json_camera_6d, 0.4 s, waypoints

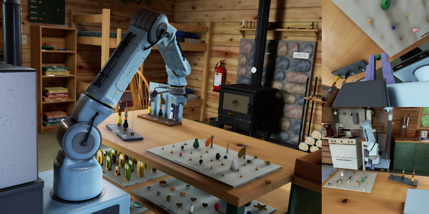R 59 34 1390, -6 98 18, 20 19 -96, 12. Base. Camera 432, 6 -98 -19
{"arm": {"position": [0.059, 0.034, 1.390], "rotation": [0.977, 0.019, 0.210, 0.203, 0.191, -0.960], "gripper": 0.012}, "base": [0.000, 0.000, 0.000]}

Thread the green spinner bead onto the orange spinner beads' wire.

{"arm": {"position": [-0.033, -0.005, 1.458], "rotation": [0.931, -0.005, 0.366, 0.360, 0.194, -0.913], "gripper": 0.009}, "base": [0.000, 0.000, 0.000]}
